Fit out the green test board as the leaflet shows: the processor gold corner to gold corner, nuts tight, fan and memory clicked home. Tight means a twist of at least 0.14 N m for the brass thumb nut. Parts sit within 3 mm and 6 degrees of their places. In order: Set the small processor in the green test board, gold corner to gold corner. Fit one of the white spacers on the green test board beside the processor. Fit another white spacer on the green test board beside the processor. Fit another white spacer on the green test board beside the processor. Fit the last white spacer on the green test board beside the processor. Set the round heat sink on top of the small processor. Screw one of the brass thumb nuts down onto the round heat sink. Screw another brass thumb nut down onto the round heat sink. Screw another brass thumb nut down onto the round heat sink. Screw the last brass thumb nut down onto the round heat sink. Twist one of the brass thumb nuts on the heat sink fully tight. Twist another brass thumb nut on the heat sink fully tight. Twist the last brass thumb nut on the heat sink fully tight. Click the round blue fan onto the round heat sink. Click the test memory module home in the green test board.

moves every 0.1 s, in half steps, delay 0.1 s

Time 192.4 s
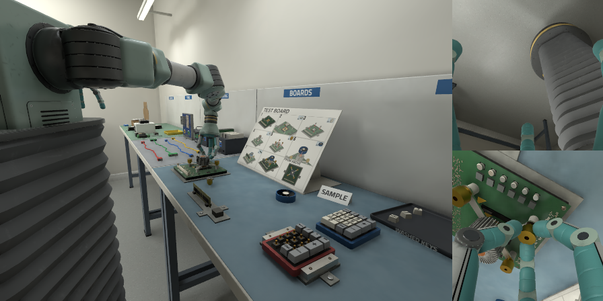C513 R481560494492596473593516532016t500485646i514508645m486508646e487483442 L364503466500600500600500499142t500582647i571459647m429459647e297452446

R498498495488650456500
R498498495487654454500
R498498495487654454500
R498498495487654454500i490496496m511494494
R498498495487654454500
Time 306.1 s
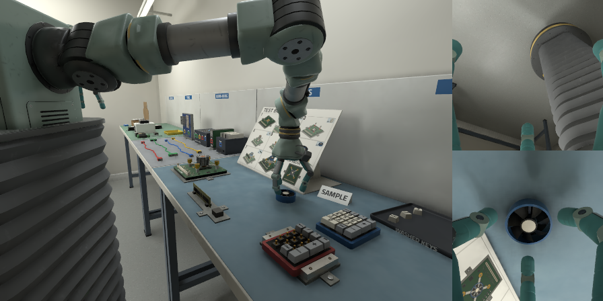C513 R548564410500600500404500527074t500455647i539522646m461522646e530470351 L364503466500600500600500499142t500582647i571459647m429459647e297452446

R499522497
R497512496
hold
hold
hold
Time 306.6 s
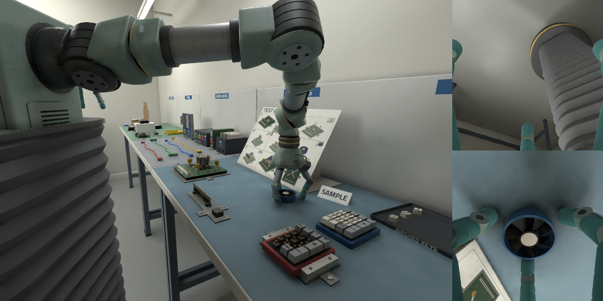C513 R548569410501600499404501527074t500455647i539522646m461522646e530471353 L364503466500600500600500499142t500582647i571459647m429459647e297452446

hold
Rt500505500i496498500m504497500
hold
Rt500505500i496498500m504497500
Rt500505500i496498500m504498500
Rt500505500i496498500m504498500
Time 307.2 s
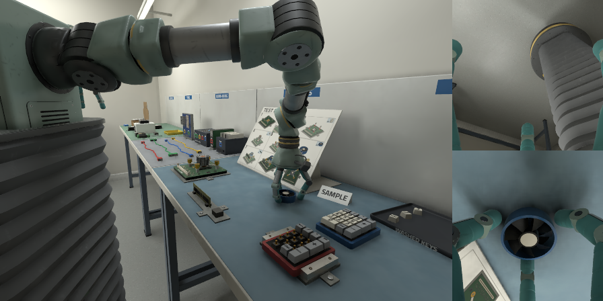C513 R548569410501600499404501527064t500460647i535520646m465520647e530471353 L364503466500600500600500499142t500582647i571459647m429459647e297452446

Rt500505500i496498500m504498500
Rt500506500i496498500m504498500
Rt500501500i500499500m501500500
Rt500512496i485491495m516491495
Rt500524490i470482486m530482486
Rt500533484i460477476m539477476
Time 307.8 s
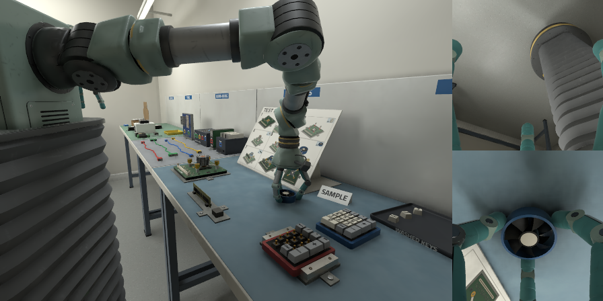C513 R548569410501600499404501527056t500466647i532518646m469518647e530471353 L364503466500600500600500499142t500582647i571459647m429459647e297452446

Ri461478477
Rt500531486i462478478m538478477
Rt500530486
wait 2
R498476499
R498454499
R494422503500498500500
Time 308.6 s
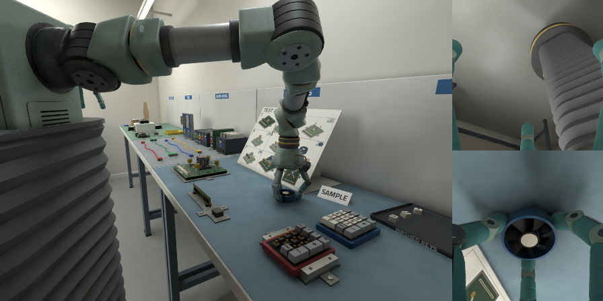C513 R548569410501600499404501527053t500468646i531519646m470518646e530471353 L364503466500600500600500499142t500582647i571459647m429459647e297452446

R483400511500494500500e495482476
R460392535500492500500
R435398560500490500500
R409424585500490500500
R393452603500488500500
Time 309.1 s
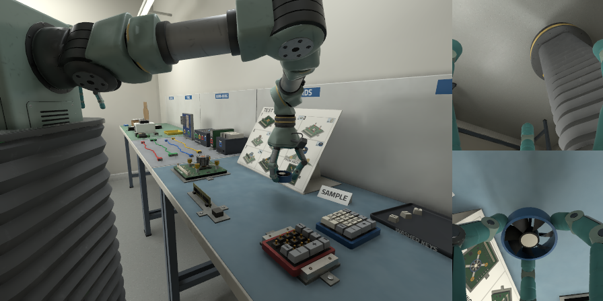C513 R544553414501600500403501523053t500468646i531519646m470518646e530468350 L364503466500600500600500499142t500582647i571459647m429459647e297452446

R383476611500488500500
R381490615500488500500
R379494616500488500500
R377496615500488500500
R377496615502488501500
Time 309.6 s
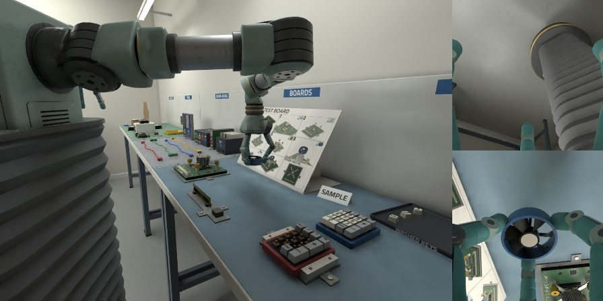C513 R523547434501600499401501516053t500468646i531519646m470518646e531476366 L364503466500600500600500499142t500582647i571459647m429459647e297452446

R376496616502488501500
R379496616502488501500e462558646
R378496617501488498500
R380496614501490498500
R381494610501490498500
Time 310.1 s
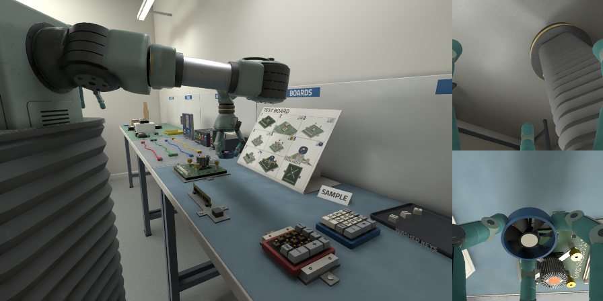C513 R501547457500600499400500508053t500468646i531519646m470518646e527489391 L364503466500600500600500499142t500582647i571459647m429459647e297452446

R395494597500490500500
R410494583500492500500
R434496562500494500500m537477477
R451496543503496499500
R469496526503496499500
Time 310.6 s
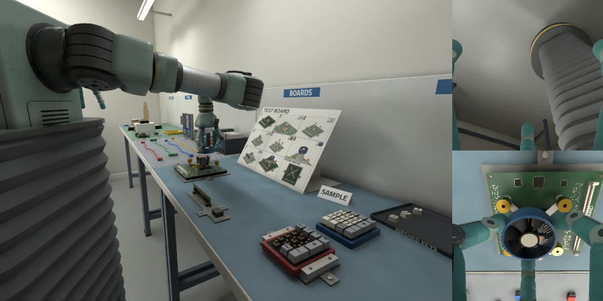C513 R482547475501600499400501502053t500468646i530519646m470518646e515493414 L364503466500600500600500499142t500582647i571459647m429459647e297452446

R481496514
hold
hold
R496498500500500500500
hold
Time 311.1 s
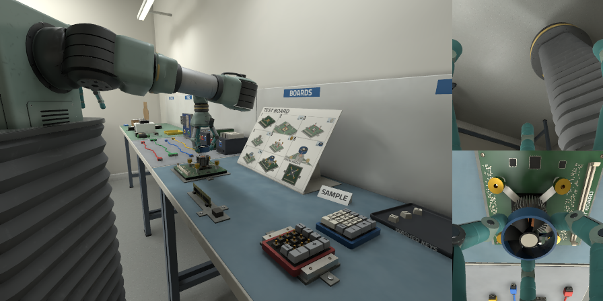C513 R478547479501600500400501500053t500468646i530519646m470518646e512494418 L364503466500600500600500499142t500582647i571459647m429459647e297452446

hold
hold
hold
R499498497499500502500
R501502498
R501506498
